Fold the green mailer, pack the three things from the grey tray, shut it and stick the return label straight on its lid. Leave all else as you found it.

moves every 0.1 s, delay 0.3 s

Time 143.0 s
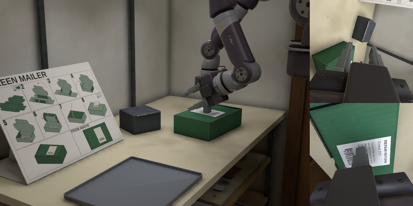C513 R546592598499600501423498564000e589481586 L524571557434550556462413532040e545477538

R515497517
R513503513
R505506505
R502505500498500501500
R501503499497500502500
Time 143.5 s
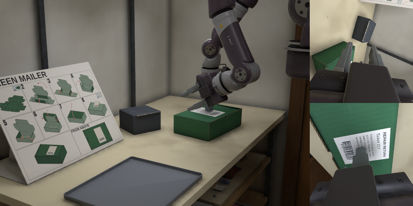C513 R549591602500600503423498564000e591479588 L524571557434550556462413532040e545477538

R502499499497500502500
R506495496
R515495488
R522498482
R518504486
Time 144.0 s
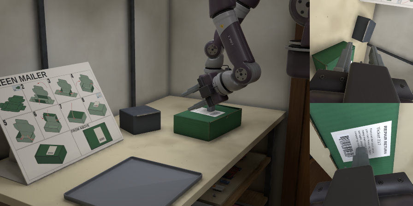C513 R551591603497600499423498563000e592478590 L524571557434550556462413532040e545477538

R508507494500500499500
R502505500502500498500
R500503501503500497500
R499499499502500498500
R497495496501500499500
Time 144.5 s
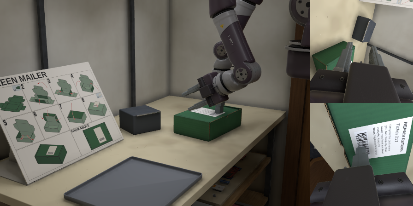C513 R557592598497600500423498563000e593475587 L524571557434550556462413532040e545477538

R491494489
R487497483
R491503486
R497507494
R501505499498500502500
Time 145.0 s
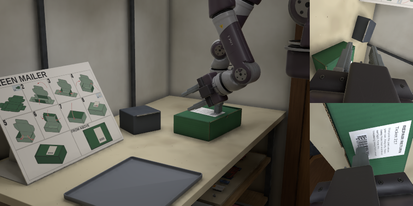C513 R555591596500600503423498564000e592475585 L524571557434550556462413533040e546477538

R501503501496500503500
R502503501497500502500
hold
hold
hold
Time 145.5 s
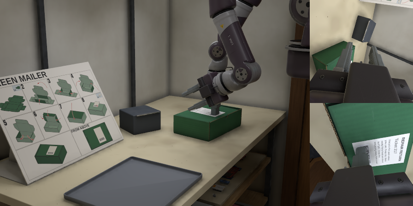C513 R553592592498600500423498563000e591477584 L524571557434550556462413532040e545477538

R502490501
R503476503500500500540
R509463512500500501540
R518459522500500500537
R526465534
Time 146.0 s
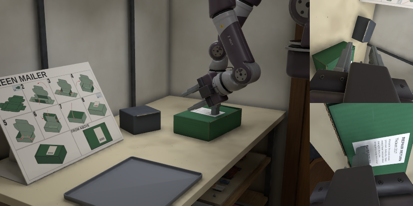C513 R553589593498600500423498564000e593473584 L524571557434550556462413532040e545477538

R532475542
R534481545
R533482545
R530483540
R526486533
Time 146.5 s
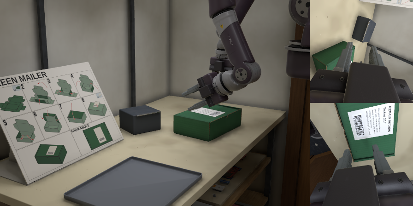C513 R564573608497600499423498564050e604458594 L524571557434550556462413532040e545477538

R520490524
R514493517500500500500
R507496509
R503498503
hold
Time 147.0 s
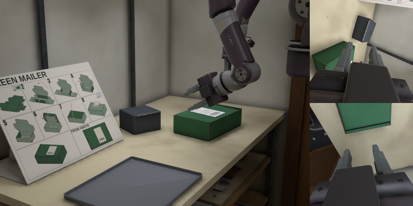C513 R577566625497600499423498564050e613453602 L524571557434550556462413532040e545477538

hold
hold
hold
hold
hold
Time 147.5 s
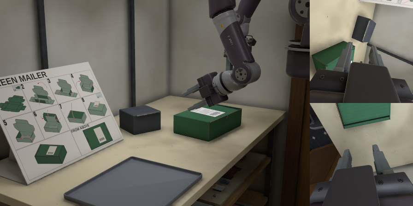C513 R578565627497600499423498564050e613453602 L524571557434550556462413532040e546477538

hold
hold
hold
hold
hold
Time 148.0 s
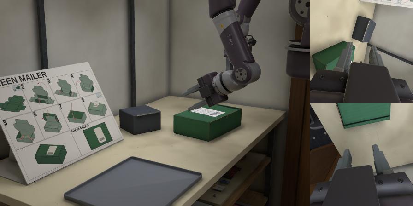C513 R578565627497600499423498564050e613453602 L524571557434550556462413532040e546477538

done
